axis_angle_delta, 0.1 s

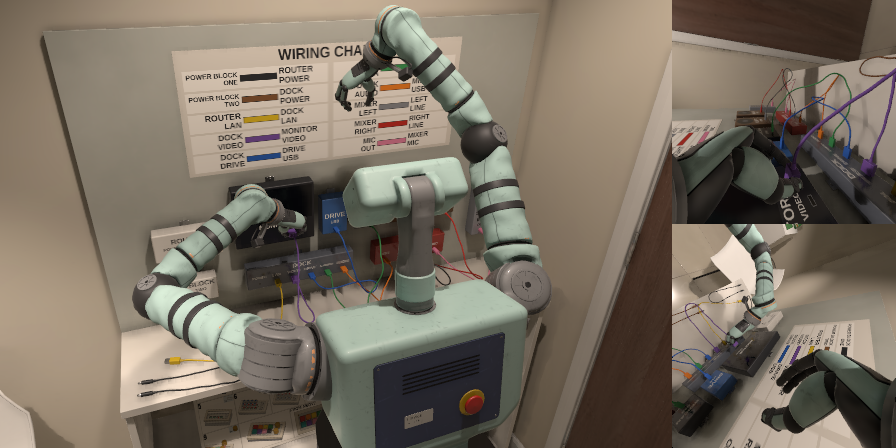R 525 -81 620, 45 -30 -84, 28 94 -19, 31, tips 13 17 105, 17 61 105, 4 61 105. L 576 72 282, 62 -10 -78, 12 99 -3, 8, tips 13 -26 104, 13 -54 105, 5 -37 53. Base. Camera -511 346 921, 82 -30 -48, -34 -94 1

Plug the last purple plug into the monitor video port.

right position: 0.0 0.0 0.0; thumb: 0.0 -0.1 -0.1; index: 0.0 0.0 0.0
left position: 0.5 0.1 -0.9; rotation: 0.72 0.15 -0.67 1.5; gripper: 0.0; thumb: 0.1 -1.2 -0.3; index: 0.2 1.2 -0.4; middle: 0.0 0.0 0.0
